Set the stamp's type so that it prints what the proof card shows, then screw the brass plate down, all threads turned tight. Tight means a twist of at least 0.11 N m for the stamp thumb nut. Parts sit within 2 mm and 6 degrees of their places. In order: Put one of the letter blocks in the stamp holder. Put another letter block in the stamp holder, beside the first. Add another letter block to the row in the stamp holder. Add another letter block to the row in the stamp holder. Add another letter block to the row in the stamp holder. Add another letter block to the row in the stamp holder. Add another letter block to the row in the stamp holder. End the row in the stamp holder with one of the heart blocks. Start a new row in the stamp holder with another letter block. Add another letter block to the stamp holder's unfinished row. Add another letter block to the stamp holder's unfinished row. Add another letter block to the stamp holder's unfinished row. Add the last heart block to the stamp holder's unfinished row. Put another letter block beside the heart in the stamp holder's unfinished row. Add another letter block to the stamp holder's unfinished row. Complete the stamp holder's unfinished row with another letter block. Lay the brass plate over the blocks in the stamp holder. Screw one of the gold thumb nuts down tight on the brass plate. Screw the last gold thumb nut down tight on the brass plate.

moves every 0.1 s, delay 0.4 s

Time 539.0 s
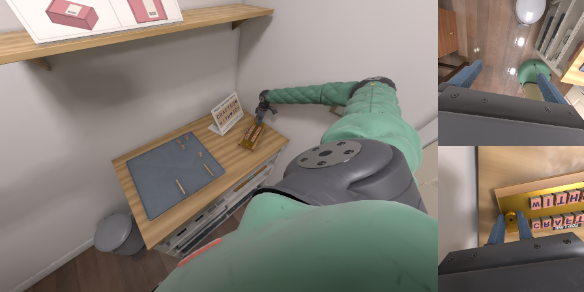C550 R575686466500600500454500411024e636571372 L328626247500600500579500562110e340566121 E462549

R500498499500495500500
R500497499500488500500
R500497499501481500500
R500497498501476500500
R500498498500465500500e496501503
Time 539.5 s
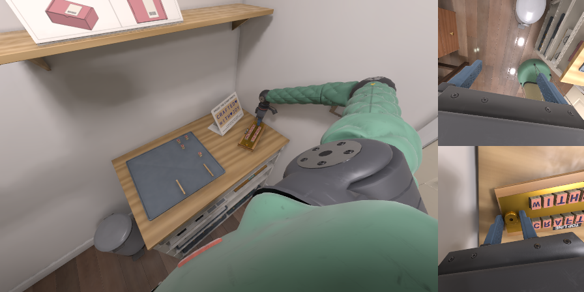C550 R575686466500600500455500411033e635571372 L328626247500600500579500562110e340566121 E462549

R500498499500454500500
R499498499500448500500
R500499498500447499500
R500498499500447500500
R500497499500446500500
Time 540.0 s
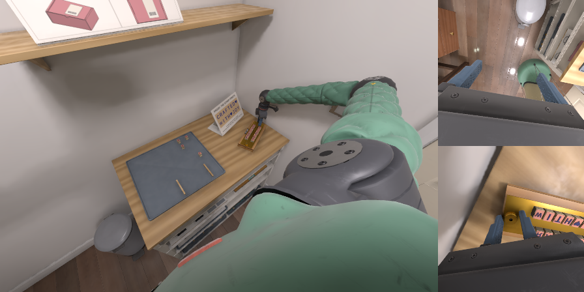C550 R575686466500600500503500400033e636571372 L328627247500600500579500562110e340567121 E462549

R500498499500447500500
R500498499500448500500
R500498499500447500500e497501502
R500498498500446500500
R500497499501448500500
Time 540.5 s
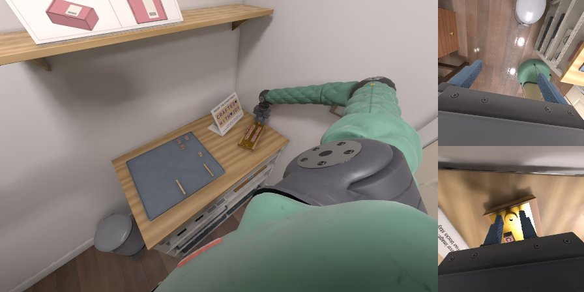C550 R575686466500600500586500449033e635571372 L328627247500600500579500562110e340566121 E462549

R500498499501448500500
R500498499500447500500
R500498498500447500500
R500498499500457500500
R500498499500467500485
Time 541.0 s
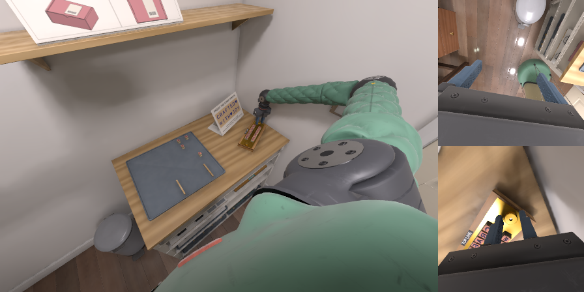C550 R576686466500600500590500544033e636570372 L328626247500600500579500562110e340566121 E462549

R499498499500481500500
hold
hold
hold
R500498499501509500493e496500504
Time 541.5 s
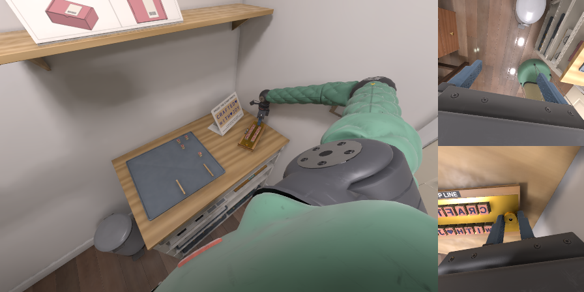C550 R575686466499600500532500595024e635571372 L328626247500600500579500562110e340566121 E462549

R500498499501522500504
R500498499500536500500
R500498499500546500500
R500498499500551500500
R500498499500554500500
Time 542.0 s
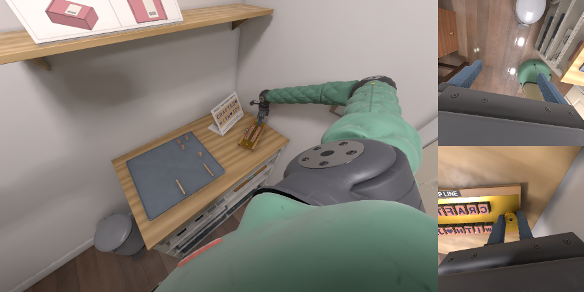C550 R575686466499600500539500592024e635570372 L328626247500600500579500562110e340566121 E462549

R500498499500554500500
R500498499500553500500
R500498499500554500500
R500498499500554500500
R500498499500553500500e496501503
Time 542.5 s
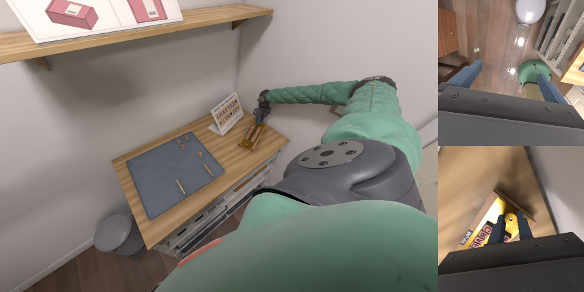C550 R575686466500600500596500527024e635570372 L328626247500600500579500562110e340566121 E462549

R500498499500553500500
R500498499500553500500
R500498499500553500500
R500498499500553500500
R500498499500554500500
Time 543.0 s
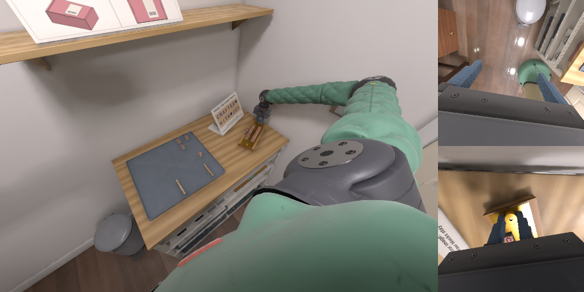C550 R575686466500600500574500432024e635570372 L328627247500600500579500562110e340566121 E462549

R500498499500551500500
R500498499500541500500
R500498499500530500500
R500498499500516500500
hold
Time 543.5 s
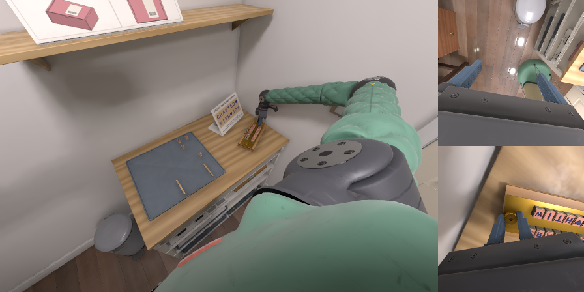C550 R575686466500600500483500401024e635571372 L328627247500600500579500562110e340566121 E462549

hold
R500498499500500500510
R500498499500500500509
hold
hold
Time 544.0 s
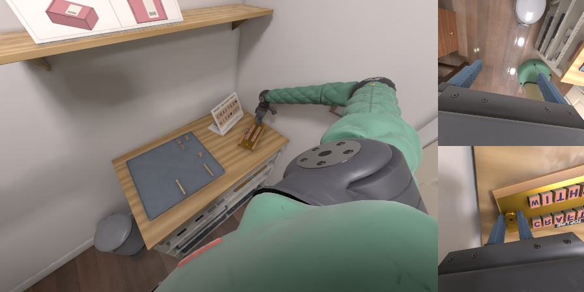C550 R575686466500600500448500415024e636571372 L328627247500600500579500562110e340566121 E462549

hold
R500497498500495500500
R500497498500489500500
R500497499500483500500
R500498499500477500500e496502503
R500498499501467500500
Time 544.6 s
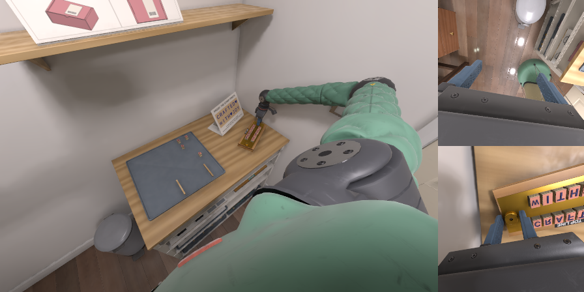C550 R575686466500600500448500415033e635571372 L328627247500600500579500562110e340566121 E462549

R500497499501455500500
R500498498500447500500
R500498499500445500500
R500498499500446500500
R500498499500447500500e496502503
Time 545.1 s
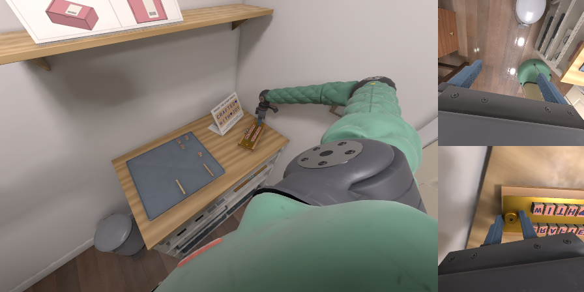C550 R575686466500600500484500401033e636570372 L328627247500600500579500562110e340566121 E462549

R499498499500447500500
R499497499500445500500
R500498498500446500500
R500498498501447500500
R500498499501445500500
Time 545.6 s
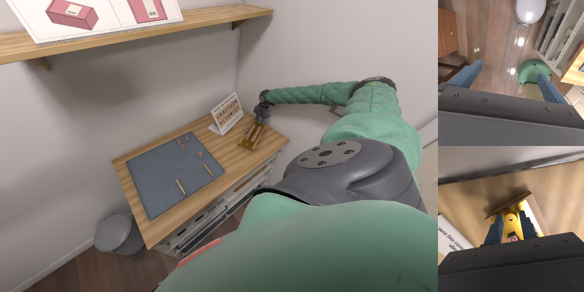C550 R575686466500600500575500433033e635570372 L328627247500600500579500562110e340566121 E462549

R500498499500446500500
R500498499500446500500e496501503
R500498499500446500500
R500497499500453499500
R500498498500464499485
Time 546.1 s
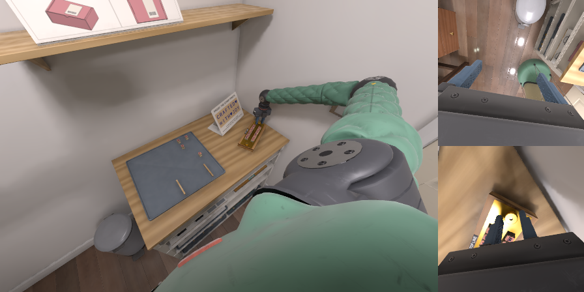C550 R575686466500600500596500529033e636570372 L328627247500600500579500562110e340566121 E462549

R500498499501478500500
R500498499501492500500
R500498499500498500500
hold
R500498499500508500493
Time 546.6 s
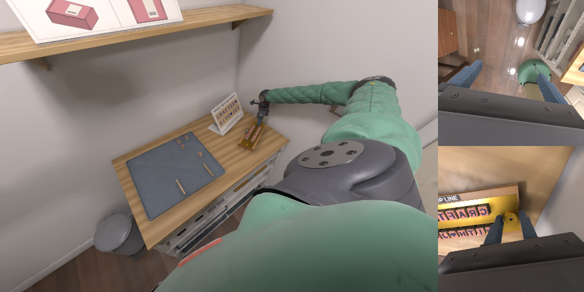C550 R575686466500600500536500593033e635570372 L328627247500600500579500562110e340566121 E462549

R500498499500519500504
R500498499500532500500
R500498499500545500500
R500498499500552500500
R500498499500553500500
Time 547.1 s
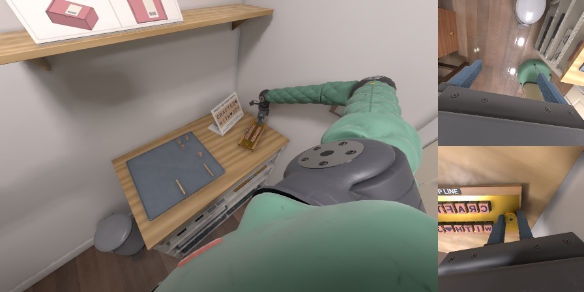C550 R575686466500600500533500594024e635570372 L328627247500600500579500562110e340566121 E462549

R500498499500553500500e496501503
R500498499501553500500
R500498499500554500500
R500498499500554500500
R500498499500553500500
